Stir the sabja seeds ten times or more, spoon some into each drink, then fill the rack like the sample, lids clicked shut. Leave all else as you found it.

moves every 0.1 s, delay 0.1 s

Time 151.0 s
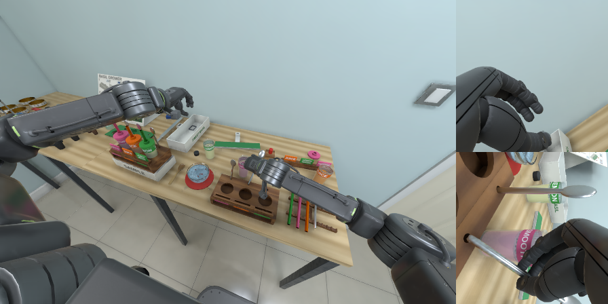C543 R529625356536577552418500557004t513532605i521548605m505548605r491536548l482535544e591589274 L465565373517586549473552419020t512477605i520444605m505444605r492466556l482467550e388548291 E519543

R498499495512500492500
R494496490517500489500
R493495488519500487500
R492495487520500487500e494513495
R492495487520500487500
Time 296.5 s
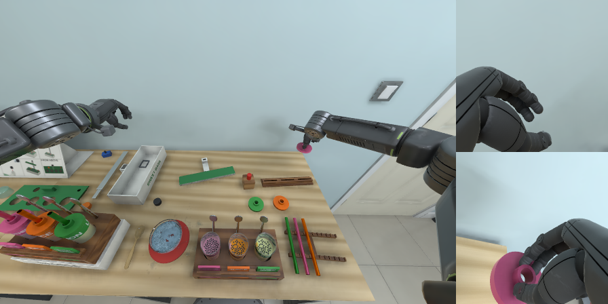C543 R587606380505600506561492579016t513524604i521552605m505553605r492535548l482534543e604548292 L420565353500586552501552414020t512477605i520444605m505444605r492466556l482467550e373548251 E500543

R509438494503521498500e490465501
R506453495502516498500e488467502
R504471496
Rt502514496i498491497r500501499l500501499
hold
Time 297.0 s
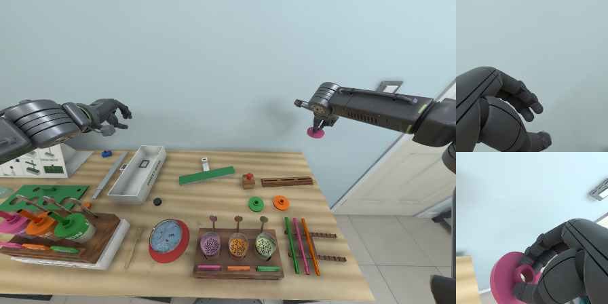C543 R590589379509599508575488565016t513524604i521552605m505553605r492535547l482534543e602538292 L420565353500586552501552414020t512477605i520444605m505444605r492466556l482467550e374548251 E500543

hold
hold
hold
B498503500
B493508500
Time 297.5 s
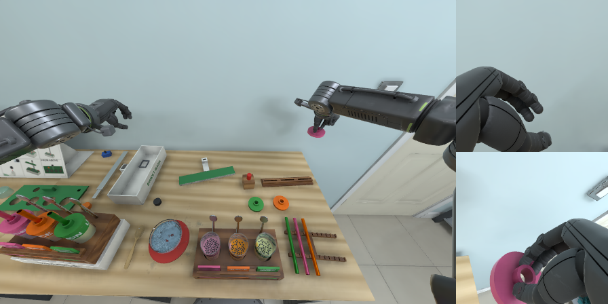C543 R590588379509599508575488565016t513524604i521552605m505553605r492536547l481535542e601537291 L420565353500586552501552414020t512477605i520444605m505444605r492466556l482467550e373548251 E500543

B488515500
B483521500
R497497496 B478527500
L497500498 B473533500
B470538500
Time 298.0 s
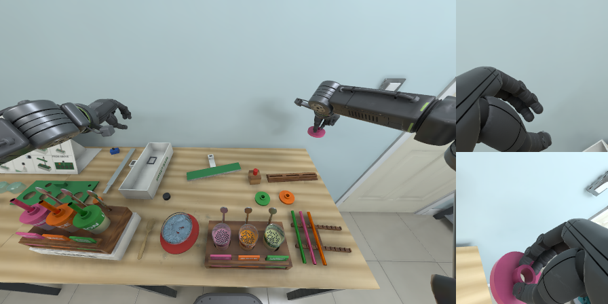C543 R590589378509599508575488565016t513524604i521552605m505553605r492536547l481535542e601537291 L420565353500586552501552414020t512477605i520444605m505444605r492466556l482467550e373548250 E500543

B466543500
B463547500
B460550500
B457553500
B455556500
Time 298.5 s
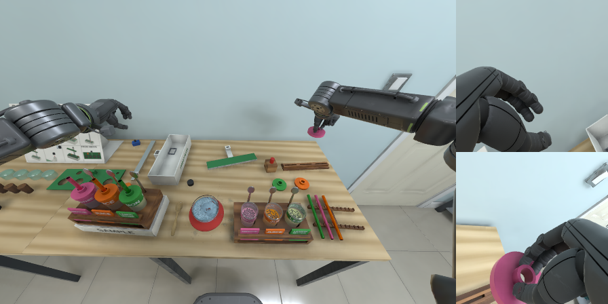C543 R590589379509599507575488565016t513524604i521552605m505553605r492536547l481535542e604537293 L420565353500586552501552414020t512477605i520444605m505444605r492466556l482467550e376548253 E500543

B454558500
B453559500
B452559500
B453558500
B454557500
